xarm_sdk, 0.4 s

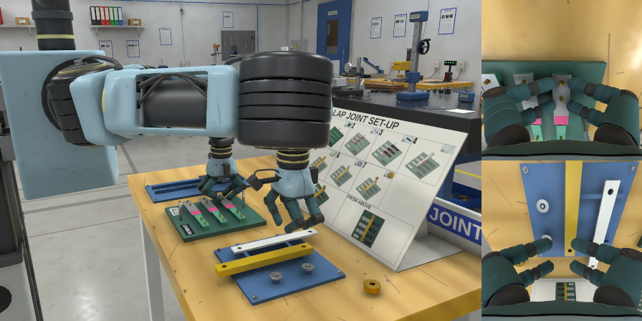R 406 -233 87, 0 0 -100, 9 100 0, 22, tips 19 -19 109, 19 19 109, -19 19 109, -19 -19 109. L 427 127 18, -2 0 -100, 100 -9 -2, 14, tips 19 15 108, 19 -15 109, -19 -15 109, -19 15 109. Base. Camera 6 -778 425, 45 85 -28, 88 -48 -2
right.set_servo_cartesian([406.2, -233.3, 86.7, -179.9, 0.0, 174.9])
right.set_gripper_position(164)
right.move_thumb(18.6, -18.8, 109.3)
right.move_index(18.6, 19.0, 108.9)
right.move_middle(-18.6, 19.0, 108.9)
right.move_ring(-18.6, -19.0, 108.9)
left.set_servo_cartesian([426.8, 127.4, 17.7, -178.8, 0.1, 84.9])
left.set_gripper_position(107)
left.move_thumb(18.5, 14.8, 108.2)
left.move_index(18.6, -15.5, 109.0)
left.move_middle(-18.6, -15.5, 109.0)
left.move_ring(-18.6, 14.7, 108.5)
base.move(0.0, 0.0, 0.0)

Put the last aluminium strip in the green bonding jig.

right.set_gripper_position(166)
right.move_thumb(18.6, -19.0, 109.4)
right.move_index(18.6, 19.5, 109.3)
right.move_middle(-18.6, 19.5, 109.3)
right.move_ring(-18.6, -19.5, 109.3)
left.set_servo_cartesian([426.8, 127.3, 17.2, -178.9, 0.2, 84.9])
left.set_gripper_position(152)
left.move_thumb(18.5, 17.3, 108.3)
left.move_index(18.6, -18.0, 109.0)
left.move_middle(-18.6, -18.0, 109.1)
left.move_ring(-18.6, 17.2, 108.6)
base.move(-0.1, -0.1, 0.0)
